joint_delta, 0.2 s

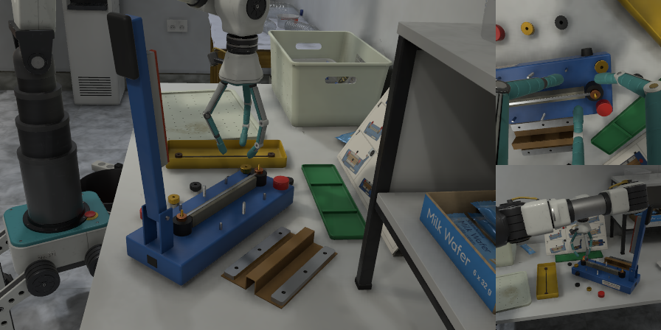R joints 78 110 -91 122 86 -73 26, 294 -609 833, 0 0 -100, 97 -25 0, 52, tips 0 -31 200, 28 16 200, -29 16 200. Torso joints 314. Base. Camera -184 -1440 1282, 46 76 -45, 87 -50 4

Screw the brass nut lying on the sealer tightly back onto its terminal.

R498489505500500496452488t500505500i495497500m507496500 B500500500
